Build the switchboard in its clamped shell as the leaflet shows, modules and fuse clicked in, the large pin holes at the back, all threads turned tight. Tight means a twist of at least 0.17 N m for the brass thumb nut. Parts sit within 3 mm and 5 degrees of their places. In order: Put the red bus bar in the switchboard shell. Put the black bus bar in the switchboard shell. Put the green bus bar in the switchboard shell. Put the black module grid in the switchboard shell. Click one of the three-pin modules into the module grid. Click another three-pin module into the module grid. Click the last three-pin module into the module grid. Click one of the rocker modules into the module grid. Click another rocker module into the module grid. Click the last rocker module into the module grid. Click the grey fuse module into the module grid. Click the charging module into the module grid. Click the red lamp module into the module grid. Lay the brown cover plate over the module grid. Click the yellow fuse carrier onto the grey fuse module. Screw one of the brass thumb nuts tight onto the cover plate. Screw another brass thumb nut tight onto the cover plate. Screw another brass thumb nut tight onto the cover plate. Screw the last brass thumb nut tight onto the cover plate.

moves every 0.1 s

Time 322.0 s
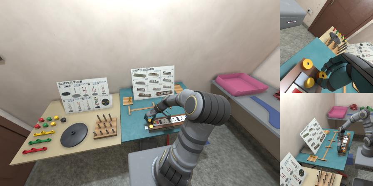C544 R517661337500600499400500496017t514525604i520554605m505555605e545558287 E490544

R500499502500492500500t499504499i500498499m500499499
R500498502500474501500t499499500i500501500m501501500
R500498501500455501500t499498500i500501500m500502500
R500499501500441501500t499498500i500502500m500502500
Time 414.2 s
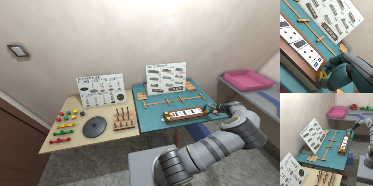C544 R631662356500600500485500599017t512525604i520554605m505554605e585584281 E490544

R499499501500526500500
R499499501500532500500
R500499501500536500500
R500499501500538500500
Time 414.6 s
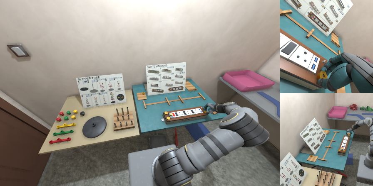C544 R631662356500600500518500598016t512525604i520554605m505554605e580577282 E490544

R500500501500539500500
R499500501500538500500
R500500501500534500500
R500499501500528500500
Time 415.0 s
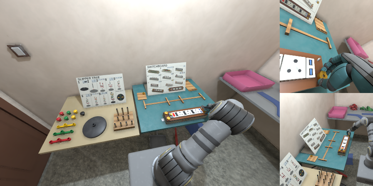C544 R631662356499600501559500581016t512525604i520554605m505554605e570571289 E490544

R500499501499518500500
hold
hold
hold
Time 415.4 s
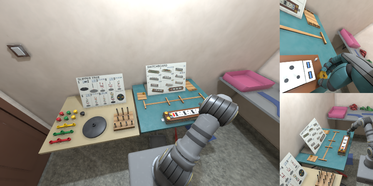C544 R631662356499600500571500571016t511525604i520554605m505554605e564571294 E490544

R500499500500500499500
Rt506527488
hold
hold
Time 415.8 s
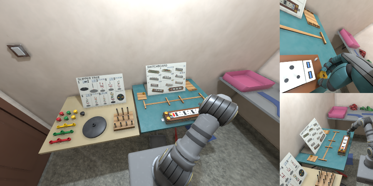C544 R631662356500600500571500571016t512525604i520554605m505554605e564571294 E490544

Rt502514495i499493498m500493497
Rt499500500i500499500m500499500
Rt499499500i500501500m500501500
Rt499499500i500502500m500502500
Rt500499500i500502500m500502500
Rt500498500i500503500m500503500
Rt500496500i500503500m500504500
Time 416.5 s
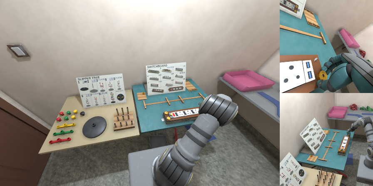C544 R631662356500600500571500571023t512522605i520558605m505557606e564571294 E490544

Rt500497500i500501500m500502500
hold
Rt501499500i499500500
R500500500500496500500t501500500i500501500
R500501500500488500500
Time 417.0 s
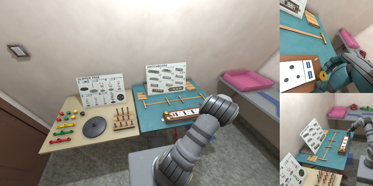C544 R631662356500600500569500573027t512519605i520559605m505559606e565571294 E490544

R500501500500475501500
R500500501500461501500
R500499501500450500500e542521467
R501497500501445500500
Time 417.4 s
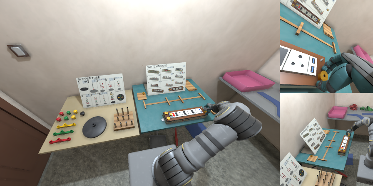C544 R631662356500600499530501595027t512519605i520559605m505559606e576574285 E490544

R501497500502448500500
R501498499502459500500
R500500499501472500500
hold
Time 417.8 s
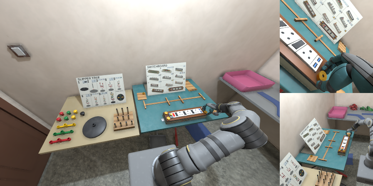C544 R631662356500600500485500599027t512519605i520559605m505559606e585584281 E490544

hold
hold
Rt500505500i500495500m500494500
hold
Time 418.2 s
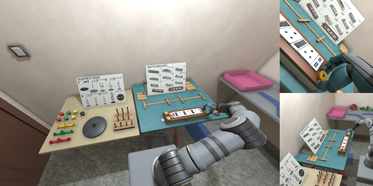C544 R631662356500600500482500598024t513521605i520557605m505557606e585585281 E490544

Rt500505500i500495500m500494500
Rt500505500i500497500m500500499
Rt501506498i499497499m500496498
Rt502516495i498492498m500491496
Rt503523491i498488496m499486495
Rt502518494i499490497m500489496
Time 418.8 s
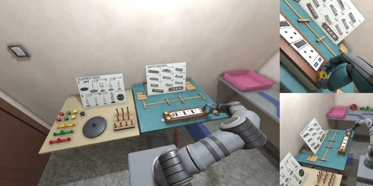C544 R631662356500600500483500598017t513525604i520555605m505554605e585585281 E490544

R500499501500504500500t502518494i499489497m500489496
R500499501500511500500i498490497
R499499501500521500500
R499499500500529500500
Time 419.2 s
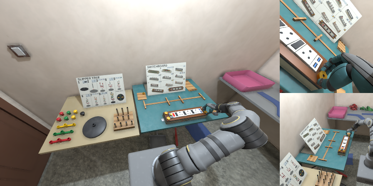C544 R631662356500600500493500600017t512525604i521554605m506554605e584582281 E490544

R499499500500535500500
R500499500500537500500
R499499500500538500500t503519493
R500500500500539500500t504522492i498489496m499488495
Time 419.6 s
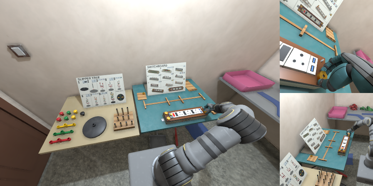C544 R631662356500600500535500594017t511525604i520554605m506554606e577575283 E490544

R500500500500536500500t504520493i498490497m499489495
R500500500499531500500t505522492m499488495
R500499500500523500500t506524490i498488496m499487494
Rt507526489i498486495m499486494
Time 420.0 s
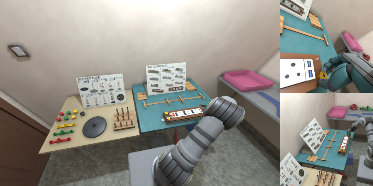C544 R631662356499600500567500574016t510525604i520554605m505554605e566571292 E490544

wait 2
Rt508526489
hold
Rt506520493i497490497m500489496
Rt502507498i499497499m500496499
Rt500499500i500501500m500501500
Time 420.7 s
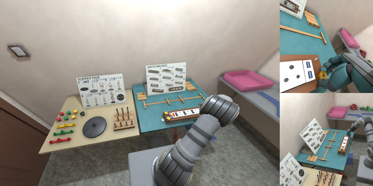C544 R631662356500600501570500571018t509524604i521554605m506554606e565571294 E490544

Rt500499500i500501500
Rt500499500i500502500m500502500
Rt500498500i500502500m500502500
Rt501496500i500505500m500505500
Rt502496500i499503500m500503499
Rt503497500
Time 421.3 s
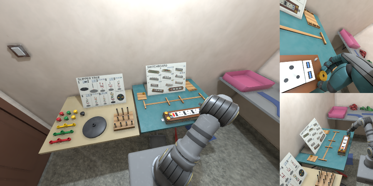C544 R631662356500600501570500571026t510520604i521559605m505559606e565571294 E490544

Rt502499500
R500500500499499500500
R500500500499493500500t501500500
R500500500500484500500
